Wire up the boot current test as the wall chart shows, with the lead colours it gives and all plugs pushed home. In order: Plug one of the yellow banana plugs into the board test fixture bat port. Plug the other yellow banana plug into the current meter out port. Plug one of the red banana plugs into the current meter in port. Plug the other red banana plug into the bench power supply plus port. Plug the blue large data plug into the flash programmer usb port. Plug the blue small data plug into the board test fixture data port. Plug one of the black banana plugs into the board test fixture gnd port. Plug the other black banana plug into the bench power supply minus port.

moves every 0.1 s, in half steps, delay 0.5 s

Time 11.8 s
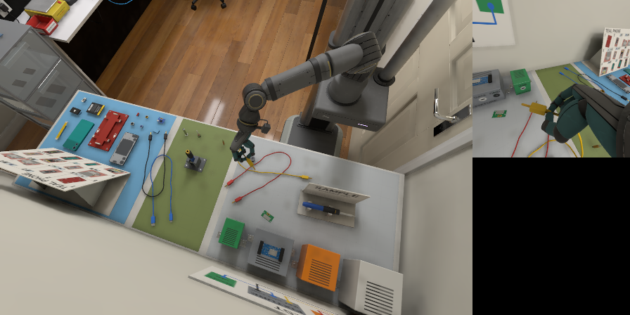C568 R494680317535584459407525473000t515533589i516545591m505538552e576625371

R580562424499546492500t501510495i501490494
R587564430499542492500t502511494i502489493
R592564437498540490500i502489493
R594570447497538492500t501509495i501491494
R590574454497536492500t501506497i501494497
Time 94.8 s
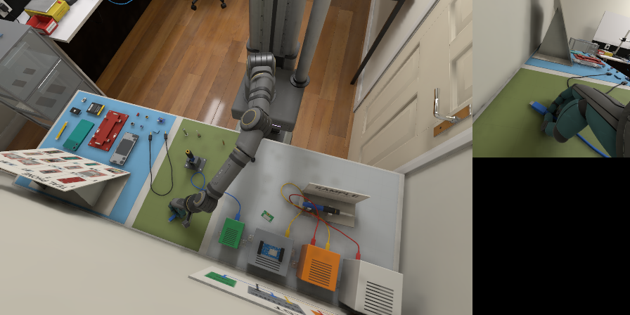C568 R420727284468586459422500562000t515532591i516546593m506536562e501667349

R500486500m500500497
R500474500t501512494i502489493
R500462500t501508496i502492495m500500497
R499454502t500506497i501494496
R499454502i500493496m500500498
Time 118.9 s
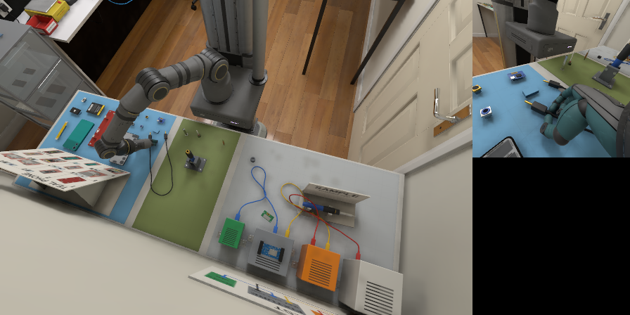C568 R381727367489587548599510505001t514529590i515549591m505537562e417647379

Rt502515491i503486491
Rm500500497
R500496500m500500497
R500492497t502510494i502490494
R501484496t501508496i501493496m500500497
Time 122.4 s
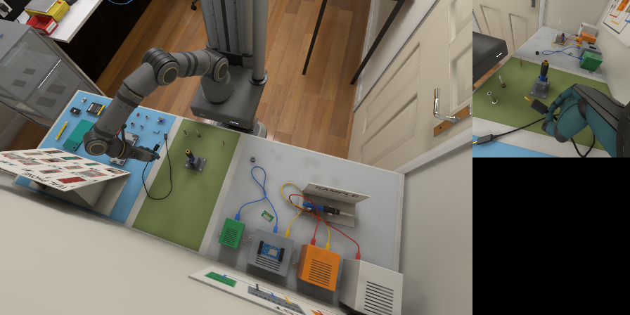C568 R404697337509587548576525440000t514533590i516545592m506538553e432628381

R567482450508564509500
R569484451508564509500
R571488455509564508500
R571490458512562508500
R573494462513562506500
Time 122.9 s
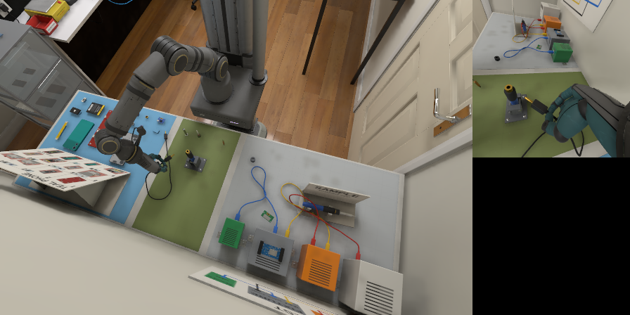C568 R418692325521587545542533415000t514533591i516545591m506538552e441621383

R574496464512564505500
R574498466512564505500
R576500468513564503500
R579502470513564503500
R579504473513564501500e547498501
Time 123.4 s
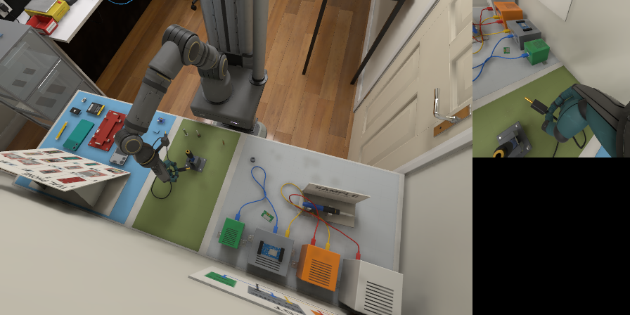C568 R433690316535585539500542409000t514533591i516545591m506538552e451616386

R580506475511562499500
R581510477513562498500
R582512479514562496500
R582512479514564496500
R583514477512564495500
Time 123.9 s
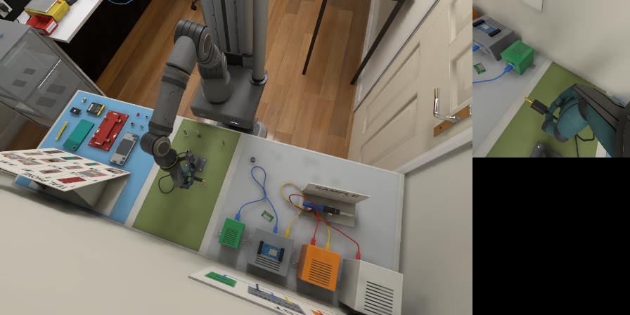C568 R449690309548583528460549422000t514533591i516545591m506538552e460614388

R585514476511564494500
R585518476511562494500
R586518474511562491500
R587522473509562489500
R589524468509562489500
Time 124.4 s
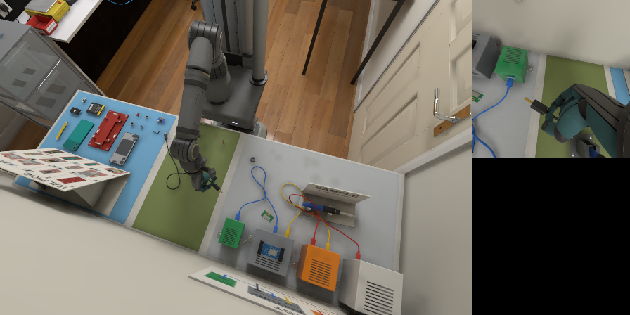C568 R466692304558580512433556451000t514533591i516545591m506538552e468615387

R588526466506560490500
R590530464506558490500
R591534462505558488500
R594540468505556488500
R598546476503554487500
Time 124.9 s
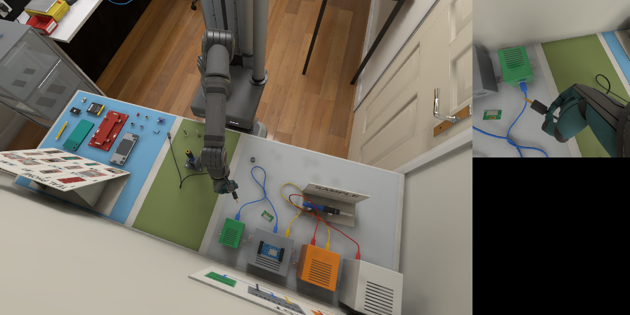C568 R484696298564576491423563488000t514533591i516545591m506538552e477619383

R591556484502550489500
R572570491501544490500
R545574488501534493500
R518564476500520494500
R501546472
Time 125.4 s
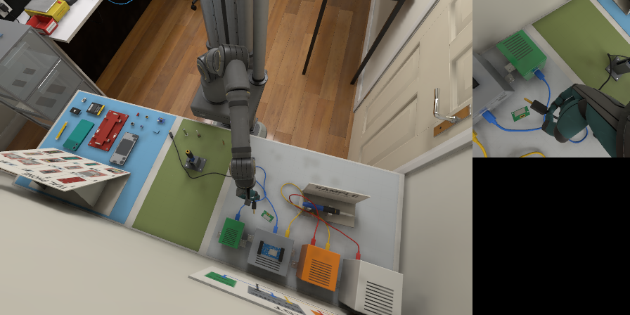C568 R503703291561573469430568520000t514533591i516545591m506538552e486628377

R494524476498504499500
hold
hold
hold
hold
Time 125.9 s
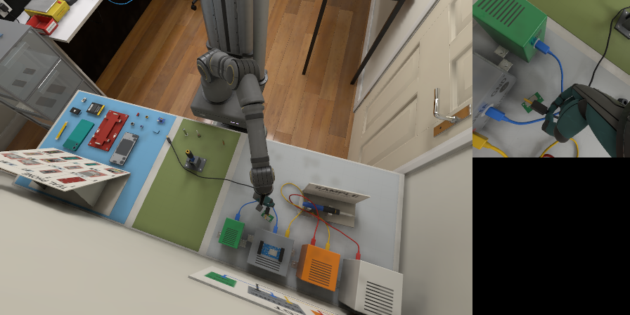C568 R512717287557570457439571536000t514533591i516545591m506538552e492638373

hold
hold
hold
hold
R497498497
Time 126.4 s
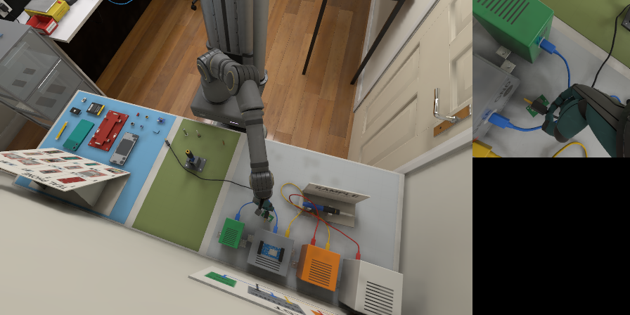C568 R512718285556570456440571536000t514533591i516545591m506538552e491639371

R497498492497498500500
R493498483496498502500
R490498478496498502500
R488498474
R488498471
R488498474
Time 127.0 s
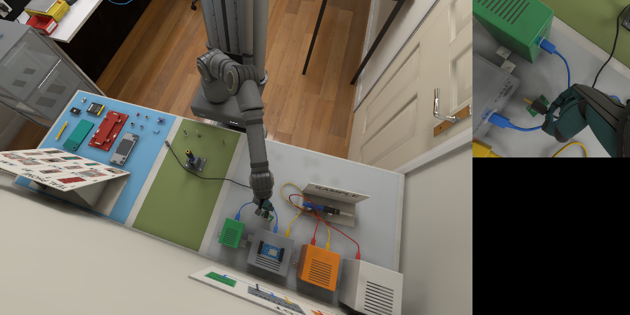C568 R512718285556570456440571536000t514533591i516545591m506538552e491639371

R491498479
R493498483498500499500
R493498486
hold
R495498493
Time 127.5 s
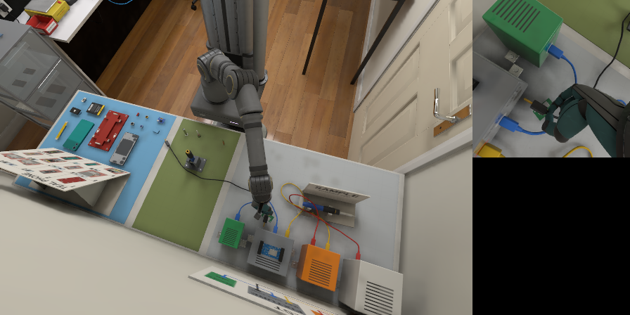C568 R510718280556570455438571534000t514533591i516545591m506538552e490643368

hold
hold
hold
hold
hold
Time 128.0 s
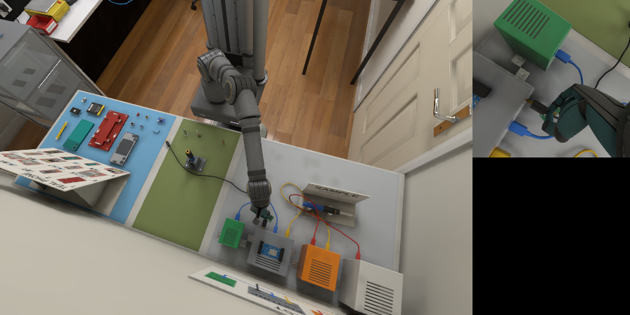C568 R510717277557569455439572533000t514533591i516545591m506538552e489645367

R494500492t503516489i503485490
R492500488t504517488i504484489
R490500484t504518488i504484488
R492498482
R492498482
R490498481
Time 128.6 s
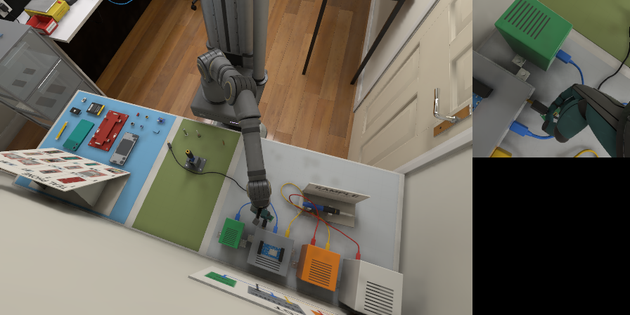C568 R510717277557569455439572533000t514533591i516545591m506538552e489646366

R490498481
hold
hold
hold
hold
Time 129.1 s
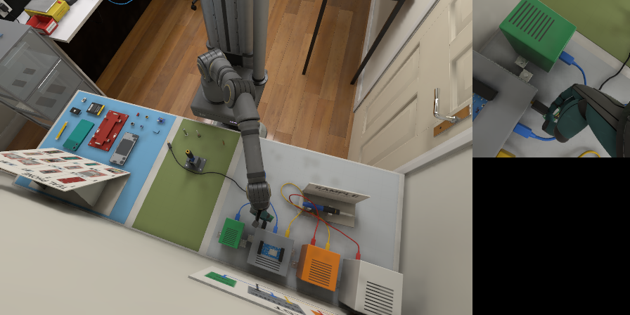C568 R509718275557569455439572533000t513534591i516545591m506538552e488649365

R495500496
R500500500
R500500503
R500498503
R500498503
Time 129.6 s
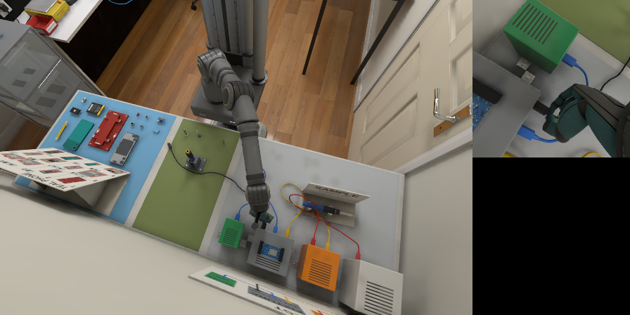C568 R509717274556569455439572534000t513534590i516545591m506538552e487650364

hold
hold
hold
hold
R500498500t503512492i502489492m500499502
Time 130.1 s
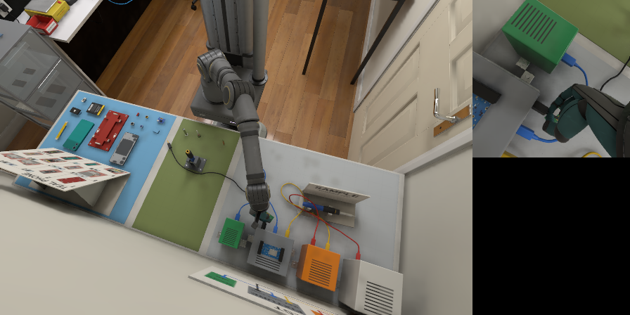C568 R509718274556569455439572533000t513534590i516545591m506538552e488648365

Rt502501498i500499498m500498506
Rt502493500i499507500m500500507
Rt502491501i499508501m500501506
Rt501491501i498508501m500500502
R497500500t500496500i499504500m500500502
Ri500501500m500499503
Ri500499500
R497498500
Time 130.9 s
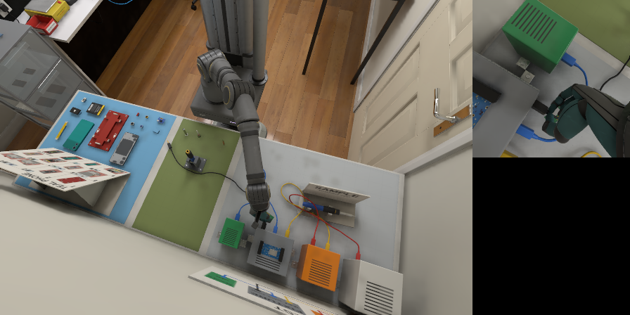C568 R509717275557569455439572533000t514531590i515549591m506537558e488648365

R495492503
R484474512
R471450525500498500500
R461428532500486503500
R457412534500472506500
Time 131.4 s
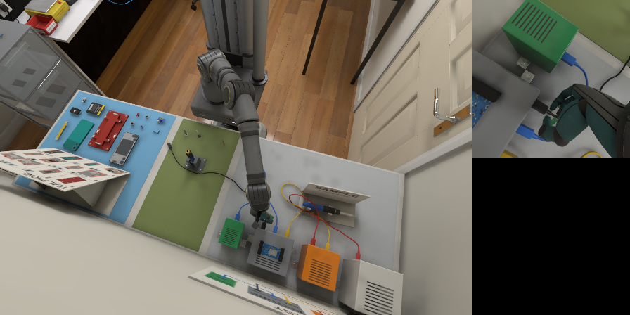C568 R509718275556569455439572533007t515525590i515554592m506536563e488648365

R455400533499456510500
R455392533499444513500e478440534
R453392533497434516500e477444533
R451396535495430514500
R446408538494428513500
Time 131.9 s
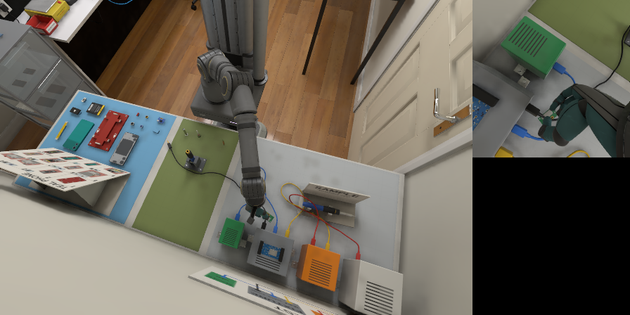C568 R504708279558570458436571529007t515525590i515553592m506536563e486638369

R440420541493426515500
R435436547491426513500
R433450550489424512500
R428466552488424511500
R427476553488424511500
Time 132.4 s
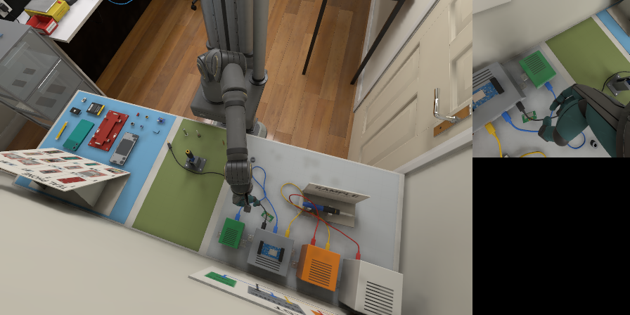C568 R495687286564575483424565496007t515525590i515553592m506536563e481627376

R427484553486424509500
R427492553485424508500
R428496552485424505500
R428498552485424502500
R430498550485424502500
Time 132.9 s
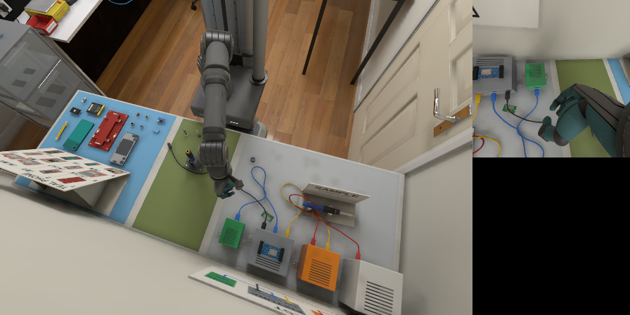C568 R481677297559580510432556452007t515525590i515553592m506536563e472617385

R431498552484422500500
R433498550483422498500
R433500550484422497500
R432500547484424494500
R431500549485424493500
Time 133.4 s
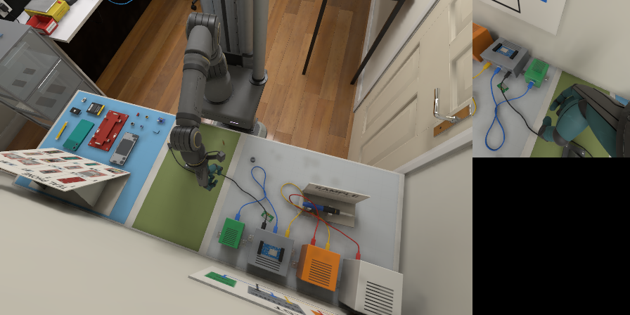C568 R466677308546584529465547419007t515525590i515553592m506536563e464611393

R431500549487424491500
R433500550488422489500
R433500550489422488500
R433500550491422486500
R431504552492424485500
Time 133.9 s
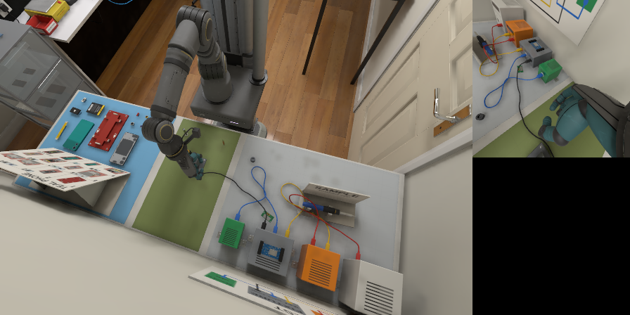C568 R452677318529587539514537408007t515525590i515553592m506536563e458610396

R430508553492424485500
R430516553493424483500e466530463
R431526552496424483500
R434540549499424483500
R438550547500424484500
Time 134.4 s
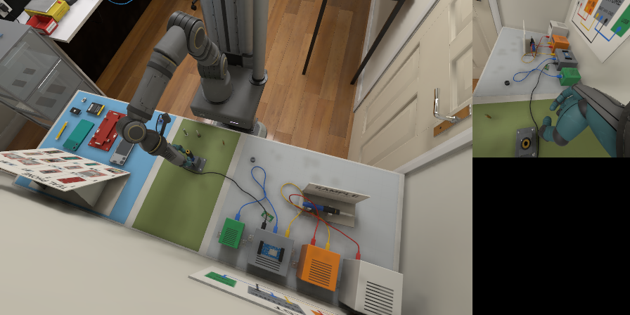C568 R438677329513589544563527427007t515525590i515553592m506536563e452613391

R443566544502424483500
R449578540503426484500
R457592534505426486500
R461602530506428487500
R465610528506430487500
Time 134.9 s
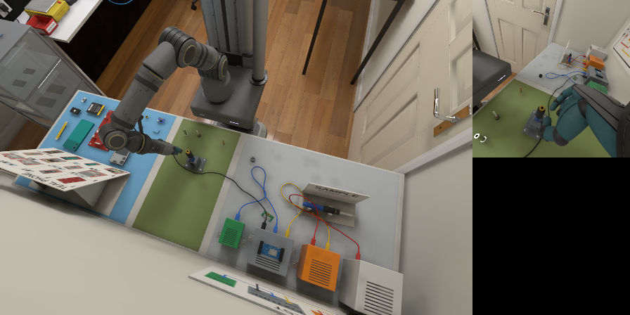C568 R424683339500590544594516469007t515525590i515553592m506536563e445619384

R468612528508436488500
R471604528505450491500
R476588524505466494500
R484558518503480497500
hold
